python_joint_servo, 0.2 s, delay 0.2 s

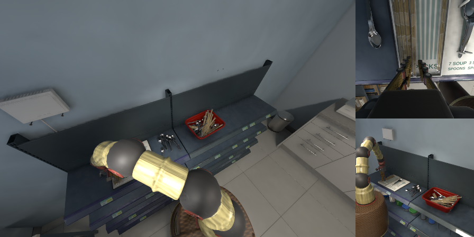R joints -56 34 37 68 -1 40 41, 398 545 49, 1 -1 -100, 28 -96 1, 20. Torso joints 447. Base. Camera 53 184 956, 65 -14 -75, -20 -98 1
arm.servo_j([-0.981, 0.592, 0.652, 1.187, -0.013, 0.706, 0.711])
arm.gripper.move(0.020)
torso.move(0.447)
base.move(0.000, 0.000, 0.000)

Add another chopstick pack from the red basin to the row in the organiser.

arm.servo_j([-0.983, 0.609, 0.659, 1.182, -0.009, 0.690, 0.711])
